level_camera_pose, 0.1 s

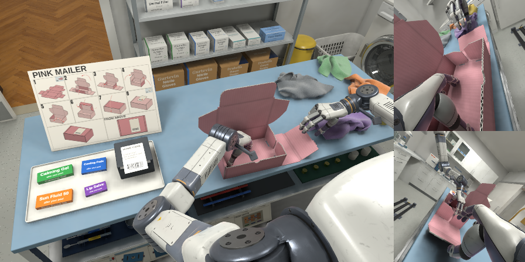R 431 750 694, -49 86 -12, -84 -51 -20, 66, tips 15 7 124, 24 87 126, 6 89 125, -10 40 66, -22 39 59. L 167 819 631, 2 100 4, -64 4 -76, 96, tips 15 15 121, 24 -106 124, 6 -104 125, -10 -40 66, -21 -39 59. Base. Camera 833, 1 74 68, 100 -1 0
R608688423451586488416449480066t500500500i500500500m500500500r500500500l500500500 L542705408502600504436504424096t500500500i500500500m500500500r500500500l500500500 B500500500

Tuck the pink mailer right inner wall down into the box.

R607693424445583486420444481063t500501500i500499500m501500500 L540710406500600500436500424090t499492502m500517502
